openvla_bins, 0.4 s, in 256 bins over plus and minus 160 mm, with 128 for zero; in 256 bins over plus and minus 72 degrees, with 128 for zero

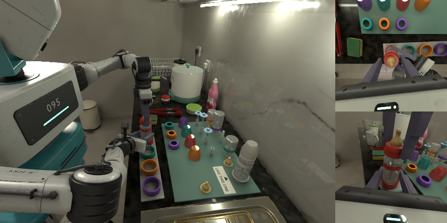R -108 114 845, 30 -12 94, 94 20 -28, 54. L -106 37 799, -3 86 51, 28 50 -82, 66. Base. Camera 589, 3 -86 -51

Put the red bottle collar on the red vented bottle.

128 128 128 128 128 128 87 128 128 128 130 67 92 131 128 128 128
